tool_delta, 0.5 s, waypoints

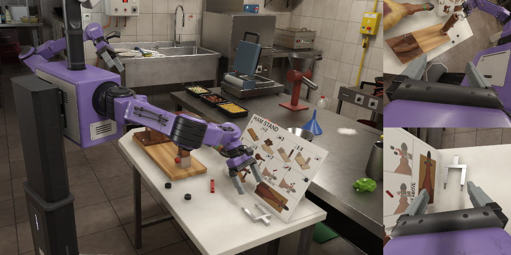R 252 675 1098, 43 84 -32, -74 13 -66, 94. L -335 349 1561, 57 68 -46, -24 -39 -89, 94. Base. Camera 774, 2 38 93, 100 -4 0

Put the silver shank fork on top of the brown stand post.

R523522576469528515500 L500500500 B500500500
